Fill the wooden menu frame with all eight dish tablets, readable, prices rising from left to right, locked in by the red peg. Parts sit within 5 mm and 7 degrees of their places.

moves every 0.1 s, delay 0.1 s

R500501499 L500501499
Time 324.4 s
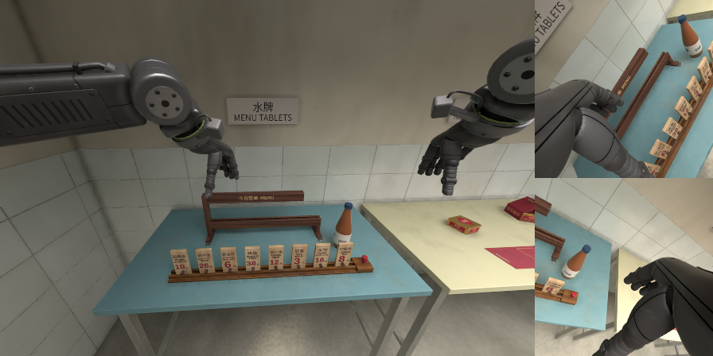C523 R584533327500600500537500593080t513490603i518589604m503590605r489590602l476588586e597503234 L479540337500600500464500407080t513510603i518411604m503410605r489410602l476412586e406510279 E521523

R500499499 L500499499
R500494499e500494500 L500494499e501493500
R500487499e500486500 L500487499e500486500
R500479498e500478500 L500479498e500478500
R500473498e499473500 L500473498e501473500
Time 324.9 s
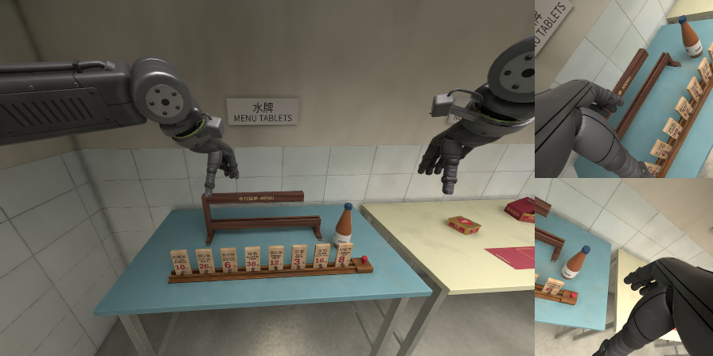C523 R584533327500600500537500593080t513490603i518589604m503590605r489590602l476588586e597502234 L479540337500600500464500407080t513510603i518411604m503410605r489410602l476412586e406509278 E521523

R500466498e498471501 L500467498e502470499
R500467499e498471501 L500467499e502470499
R499469499e499472501 L500469499e501471500
R500472499e500472501 L500471499e501471500
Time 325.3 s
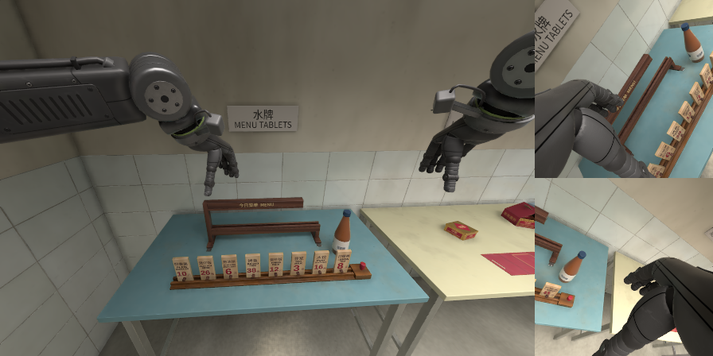C523 R584531327500600500537500593080t513490603i518589604m503590605r489590602l476588586e597502234 L479538337500600500464500407080t513510603i518411604m503410605r489410602l476412586e406509278 E521523

R500472499e500472501 L500472499e500471500
R500474499e500472500 L500474499e500471500
R500474499e500472500 L500474499e500472500
R500474499e500472500 L500473499e500472500
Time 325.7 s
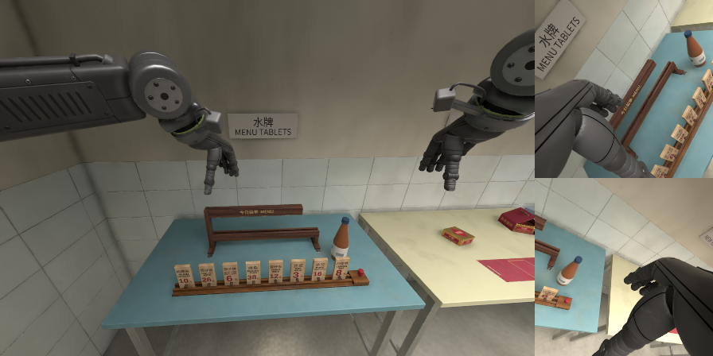C523 R584532327500600500537500593080t513490603i518589604m503590605r489590602l476588586e597503234 L479538337500600500464500407080t513510603i518411604m503410605r489410602l476412586e406510278 E521523

R500473499e500472500 L499473499e500472500
R500472498e500472500 L500472499e500471500
R500472498e500471500 L500473498e500471500
R500472498e500471500 L500472498e500471500
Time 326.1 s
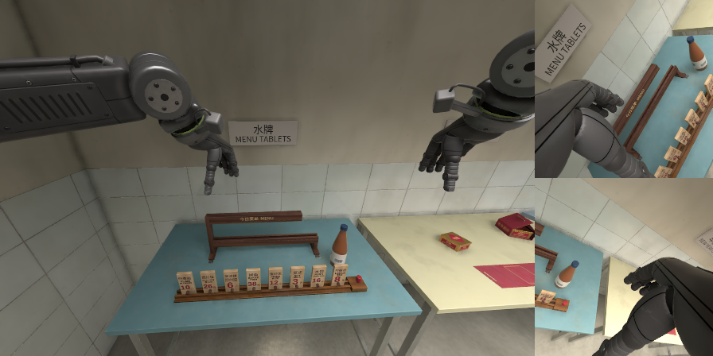C523 R584532327500600500537500593080t513490603i518589604m503590605r489590602l476588586e597502234 L479538337500600500464500407080t513510603i518411604m503410605r489410602l476412586e406509278 E521523

R500472499e500471500 L500472498e500471500
R500475499e500471500 L500474499e500472500
R500479499e501473500 L500479499e499474501
R500487499e501480500 L500487499e499481501
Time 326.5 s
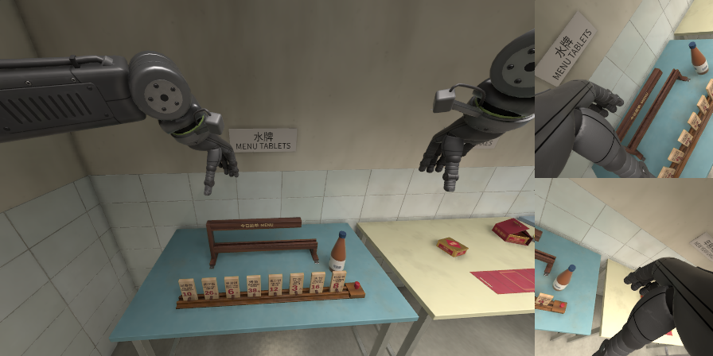C523 R584532327500600500537500593080t513490603i518589604m503590605r489590602l476588586e597503234 L479539337500600500464500407080t513510603i518411604m503410605r489410602l476412586e406510278 E521523

hold
hold
hold
hold
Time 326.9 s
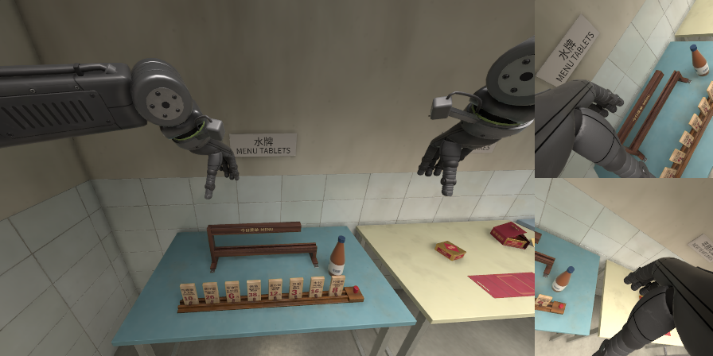C523 R584534327500600500537500593080t513490603i518589604m503590605r489590602l476588586e597503234 L479540337500600500464500407080t513510603i518411604m503410605r489410602l476412586e406511279 E521523

R499499498 B500500502
B500498507
B500496515
B501493523
B501492531
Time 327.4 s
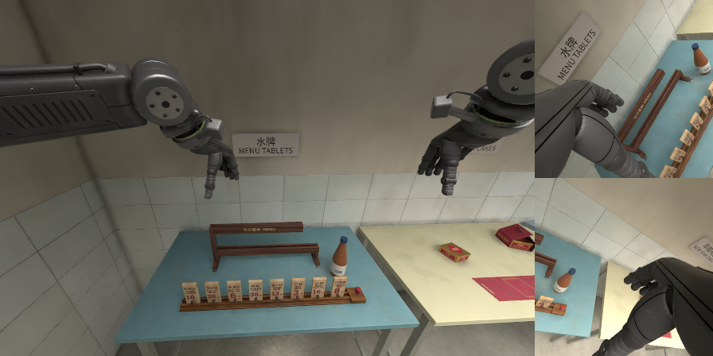C523 R584533327500600500537500593080t513490603i518589604m503590605r489590602l476588586e597503234 L479540337500600500464500407080t513510603i518411604m503410605r489410602l476412586e406510279 E521523

R501501499 B501490538
B501488545
B502485552
B502484559
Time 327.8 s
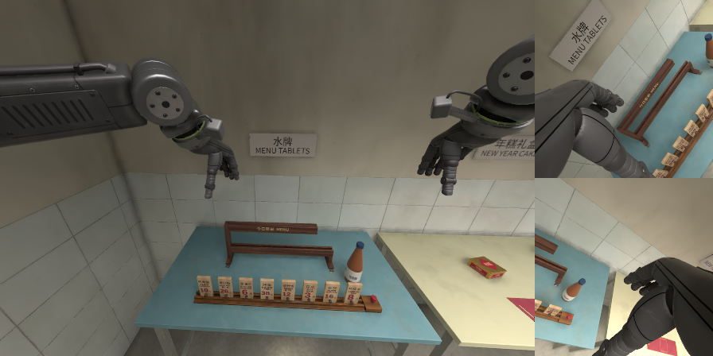C523 R584533327500600500537500593080t513490603i518589604m503590605r489590602l476588586e598503236 L479540337500600500464500407080t513510603i518411604m503410605r489410602l476412586e406510276 E521523

B502482565
B503481569
B503480574
B503479578
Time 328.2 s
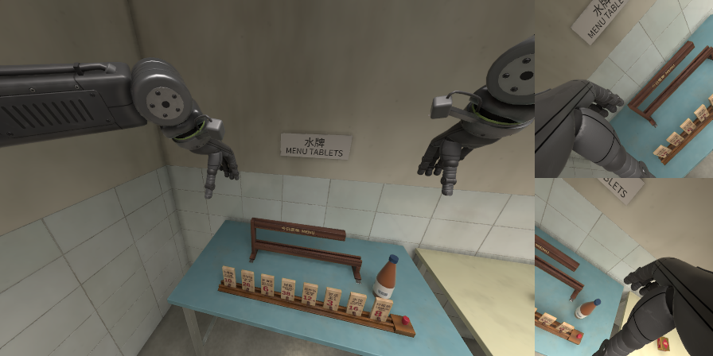C523 R584533327500600500537500593080t513490603i518589604m503590605r489590602l476588586e598503237 L479540337500600500464500407080t513510603i518411604m503410605r489410602l476412586e405511276 E521523

B503478582
B504477584
B504477586
B504477586
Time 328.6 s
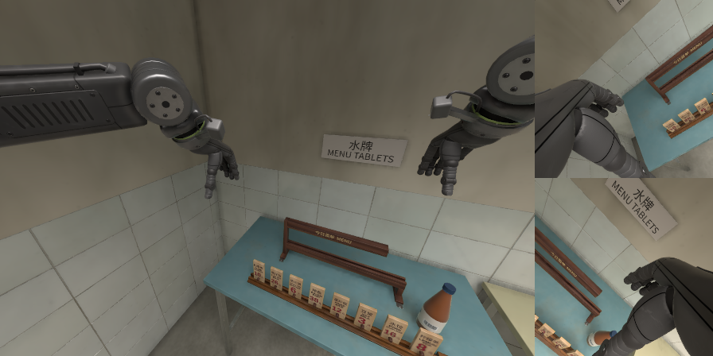C523 R584533327500600500537500593080t513490603i518589604m503590605r489590602l476588586e598503237 L479540337500600500464500407080t513510603i518411604m503410605r489410602l476412586e405511275 E521523

B504477587
B503477587
B503477586
B503477583
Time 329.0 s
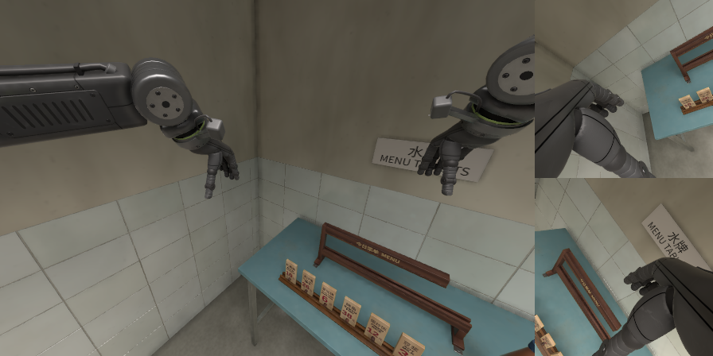C523 R584534327500600500537500593080t513490603i518589604m503590605r489590602l476588586e597503234 L479540337500600500464500407080t513510603i518411604m503410605r489410602l476412586e406511279 E521523

B504478580
B503479577
B503481573
B502482568
